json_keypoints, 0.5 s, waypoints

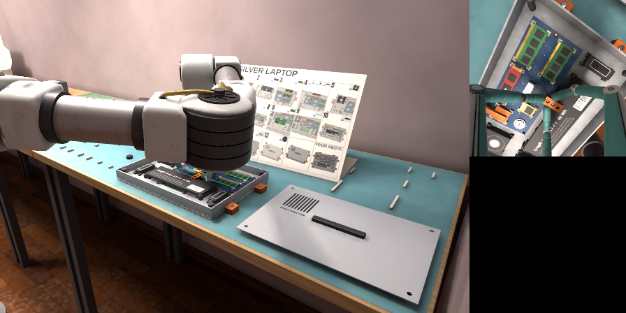R 501 -292 5, 0 0 -100, -100 1 0, 15, tips 0 -12 165, 13 7 167, -14 6 167. Base. Camera -113 -816 418, 76 52 -39, 56 -83 -1
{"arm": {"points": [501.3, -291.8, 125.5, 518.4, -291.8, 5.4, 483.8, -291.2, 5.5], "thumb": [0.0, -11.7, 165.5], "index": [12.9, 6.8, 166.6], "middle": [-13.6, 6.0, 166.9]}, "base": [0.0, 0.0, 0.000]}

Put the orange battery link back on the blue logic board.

{"arm": {"points": [501.1, -291.8, 125.5, 518.9, -291.9, 5.5, 483.3, -291.1, 5.5], "thumb": [0.0, -12.6, 165.5], "index": [13.8, 6.9, 166.6], "middle": [-14.7, 6.2, 166.9]}, "base": [-0.6, -0.4, 0.000]}
